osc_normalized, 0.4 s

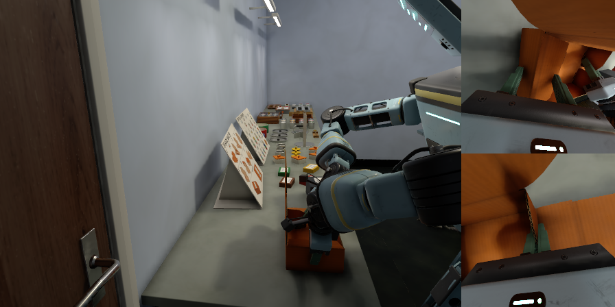R 472 -135 21, 57 -1 -82, -1 -100 0, 3. L 452 80 58, 5 -48 -87, -5 -88 48, 60. Base. Camera 558 873 552, 14 -95 -27, -99 -13 -4

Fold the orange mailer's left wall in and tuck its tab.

[0.000, 0.000, 0.000, 0.000, 0.000, 0.000, 1.00, 0.067, 0.007, -0.077, 0.347, -0.279, 0.058, 0.21, 0.000, 0.000, 0.000]
